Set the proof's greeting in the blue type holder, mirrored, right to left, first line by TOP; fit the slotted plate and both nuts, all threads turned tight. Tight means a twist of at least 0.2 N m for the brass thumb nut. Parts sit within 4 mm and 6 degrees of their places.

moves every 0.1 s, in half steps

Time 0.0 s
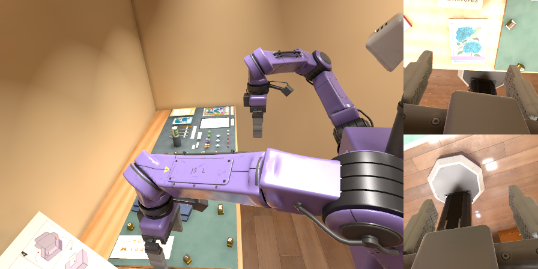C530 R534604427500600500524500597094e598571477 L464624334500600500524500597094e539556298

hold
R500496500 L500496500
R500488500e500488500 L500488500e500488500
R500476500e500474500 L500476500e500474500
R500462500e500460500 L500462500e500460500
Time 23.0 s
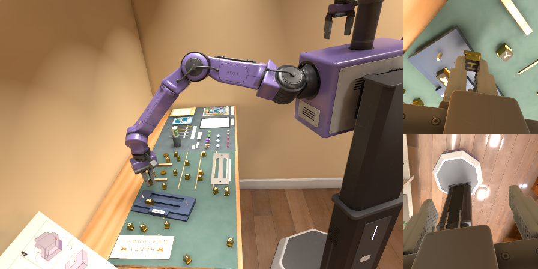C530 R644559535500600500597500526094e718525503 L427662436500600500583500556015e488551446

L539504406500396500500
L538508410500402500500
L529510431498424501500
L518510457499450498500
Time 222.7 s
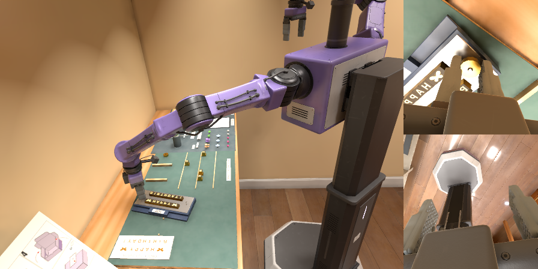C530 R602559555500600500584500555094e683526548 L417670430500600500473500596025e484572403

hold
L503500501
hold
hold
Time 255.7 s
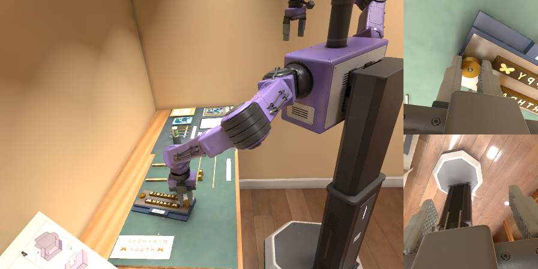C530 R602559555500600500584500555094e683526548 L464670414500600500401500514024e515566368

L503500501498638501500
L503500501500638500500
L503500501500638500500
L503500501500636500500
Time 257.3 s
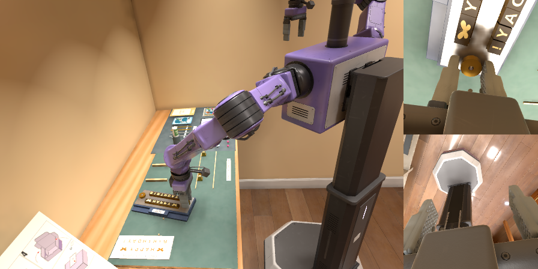C530 R602559555500600500584500555094e683526548 L464670414500600500521500598030e511561371

L498496501500464500500
L500492500500430500500
L500494500500398500500e507504495
L500496500500380500500
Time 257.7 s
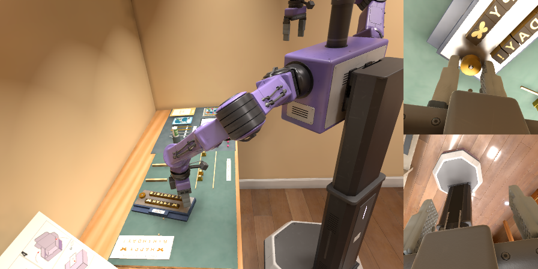C530 R602559555500600500584500555094e683526548 L464669415500600500474500597030e512561370

L500500500500372500500
L500500500500370500500
L502500499500370500500
L500500500500370500500
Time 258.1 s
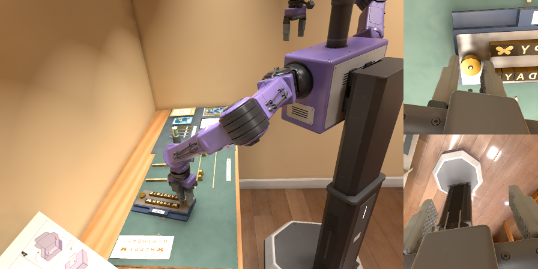C530 R602559555500600500584500555094e683526548 L464669415500600500410500545030e514564369

L500500500500370500500
L500500500500370500500e507514495
L500500500500372500500
L500500500500372500500
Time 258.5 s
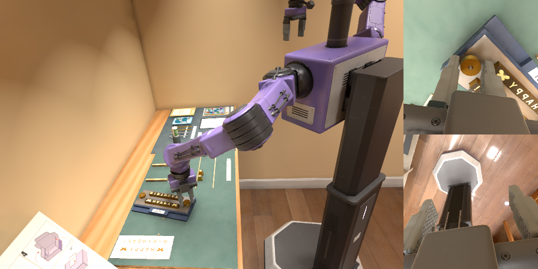C530 R602559555500600500584500555094e683526548 L464669415500600500407500463030e515567367

L500500500500370500500
L500500500500370500500
L502500499500370500500
L500500500500370500500
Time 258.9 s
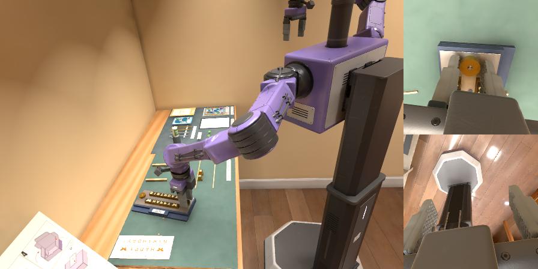C530 R602559555500600500584500555094e683526548 L464669414500600500466500406030e518572366

L500502500500370500500
L500506500500374500500
L500506500500392500500
L500504500500416500500
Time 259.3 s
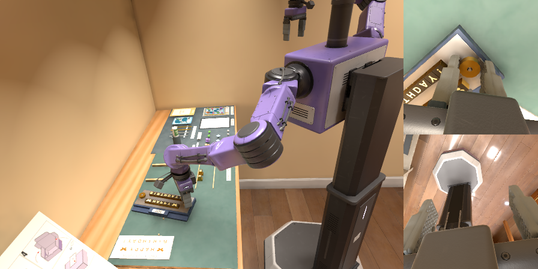C530 R602559555500600500584500555094e683526548 L464670415500600500541500409030e521578365

L500500500500450500500
L502500499500478500470
hold
hold
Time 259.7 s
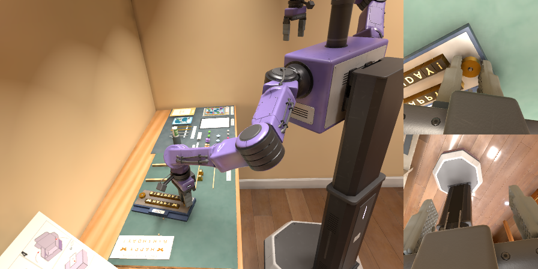C530 R602559555500600500584500555094e683526548 L464670415500600500555500416024e522580365

hold
L502500499500508500500
L502500499500536500500
L502500499500570500500
L502500499500600500500
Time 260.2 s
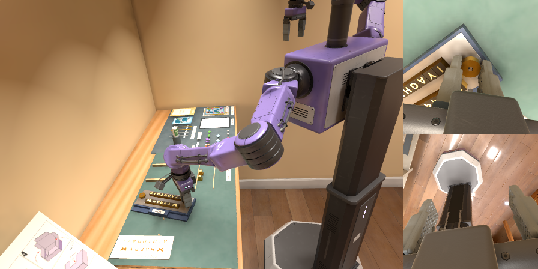C530 R602559555500600500584500555094e683526548 L464670415500600500536500407024e521578365

L502500499500616500500
L502500499498624501500e478464509
L502500499498626501500
L502500499498626501500
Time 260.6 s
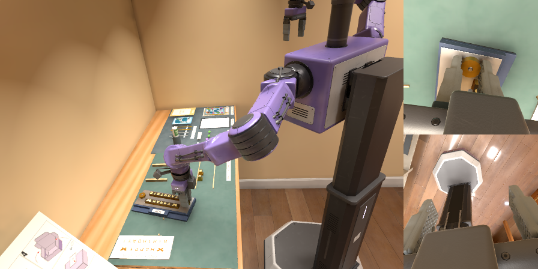C530 R602559555500600500584500555094e683526548 L464670415500600500471500404024e518572366

L502500499498628501500
L502500499500628500500
L502500499498626501500
L502500499498626501500
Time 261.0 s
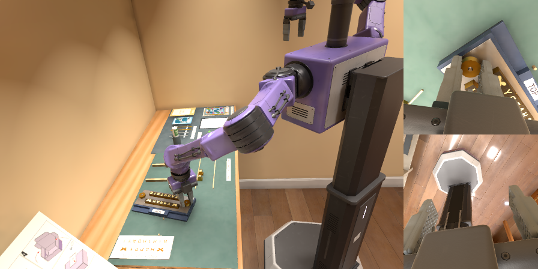C530 R602559555500600500584500555094e683526548 L464670415500600500406500466024e516568367

L502500499498626501500
L502500499500626500500
L502500499498626501500
L502500499498626501500
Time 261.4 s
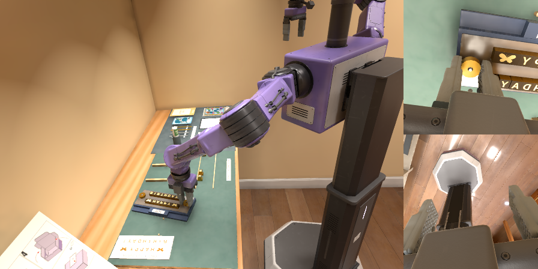C530 R602559555500600500584500555094e683526548 L464670415500600500411500545024e514565369

L502500499498622501500
L502500499499606498500
L502500499499582498500
L502500499500548500500
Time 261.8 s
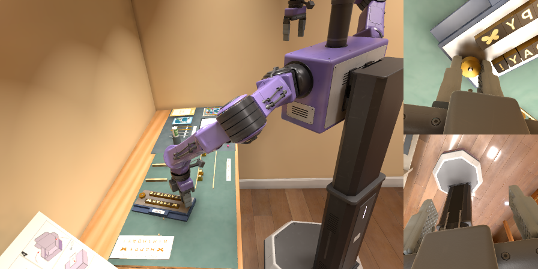C530 R602559555500600500584500555094e683526548 L464670415500600500461500592024e512563370

L502500499500522500500
hold
hold
hold
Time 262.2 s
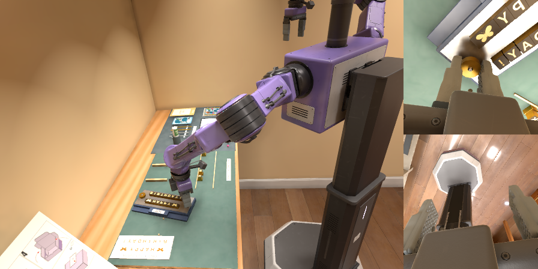C530 R602559555500600500584500555094e683526548 L464670415500600500470500595024e512562370

L502500499500518500500e492492507
L502500499500534500500
L502500499498532501500
hold
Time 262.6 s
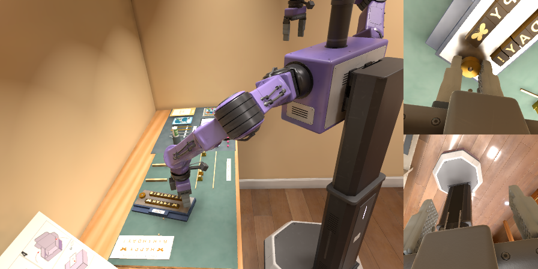C530 R602559555500600500584500555094e683526548 L464670415500600500484500599024e511561371

hold
hold
L502500499499520498500
L502500499499536498500
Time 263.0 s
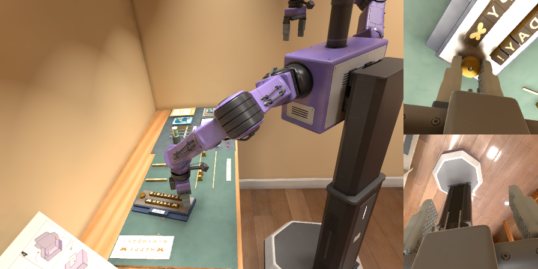C530 R602559555500600500584500555094e683526548 L464670415500600500489500599024e511561371

L502500499500534500500
hold
hold
hold
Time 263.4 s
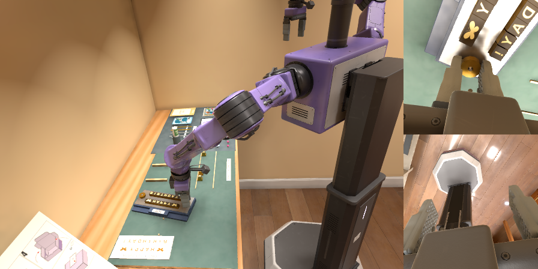C530 R602559555500600500584500555094e683526548 L464670415500600500503500600024e511561371

L500500500499502498510
L500500500499502498506
hold
hold
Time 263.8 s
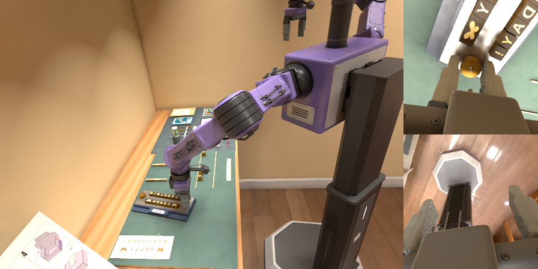C530 R602559555500600500584500555094e683526548 L464670414500600500504500600030e511561371

L500486500
L500462500
L502434499
L506414500
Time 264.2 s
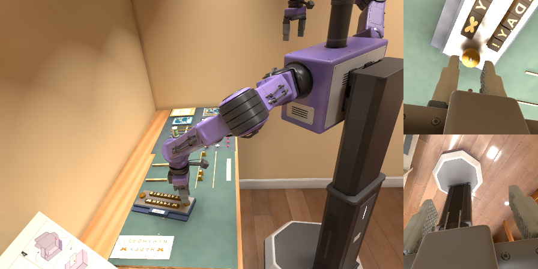C530 R602559555500600500584500555094e683526548 L464662414500600500504500600030e514559369

L530404506
L570402514500500500500
L590422517500500500530
L585456514
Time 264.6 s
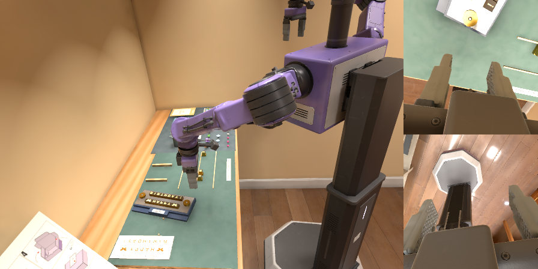C530 R602559555500600500584500555094e683526548 L474647416500600500504500600047e527551365

L557486510e534480493
hold
hold
L498502501
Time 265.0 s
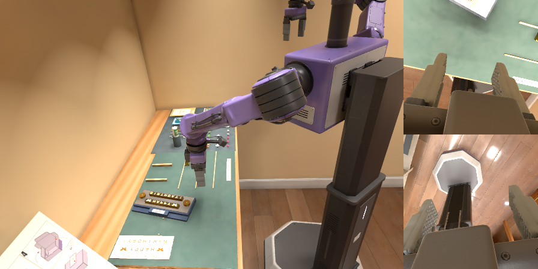C530 R602559555500600500584500555094e683526548 L481645418500600500504500600060e531549364

hold
hold
hold
hold
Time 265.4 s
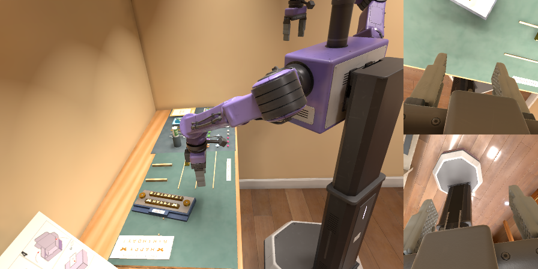C530 R603559555500600500584500555094e683526548 L481645418500600500504500600060e531549364

hold
hold
hold
hold
hold
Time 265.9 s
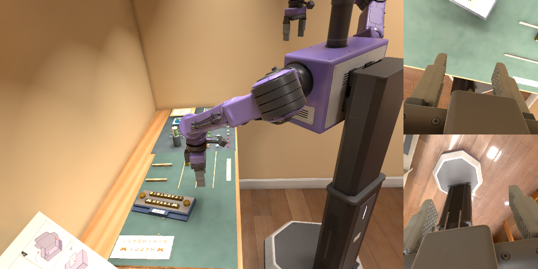C530 R602559555500600500584500555094e683526548 L481645418500600500504500600060e531549364

hold
hold
hold
hold
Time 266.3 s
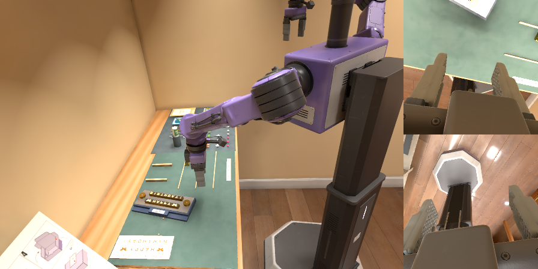C530 R602559555500600500584500555094e683526548 L481645418500600500504500600060e531549364

hold
hold
hold
hold
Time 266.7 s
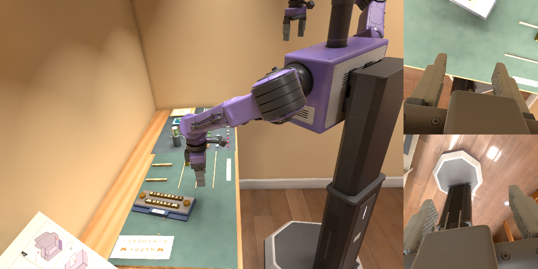C530 R602559555500600500584500555094e683526548 L481645418500600500504500600060e531549364

done
